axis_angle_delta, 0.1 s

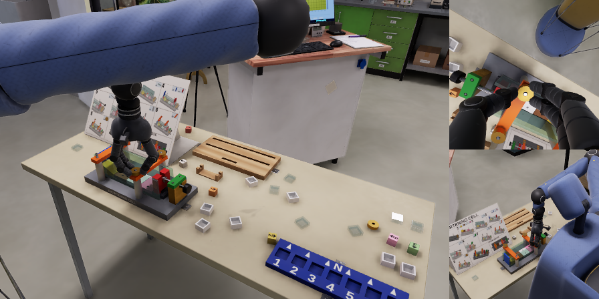R 506 -242 134, -1 3 -100, -40 92 3, 19, tips 0 -22 176, 15 18 177, -15 20 178. Base. Camera -103 -864 727, 75 40 -53, 48 -88 2

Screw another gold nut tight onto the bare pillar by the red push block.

position: 0.0 0.1 0.1; rotation: -0.02 -0.02 -1.00 9.5; gripper: 0.3; thumb: 0.0 2.5 -1.1; index: 0.0 -1.7 -0.6; middle: 0.0 -1.9 -0.7
base: 0.0 0.0 0.0
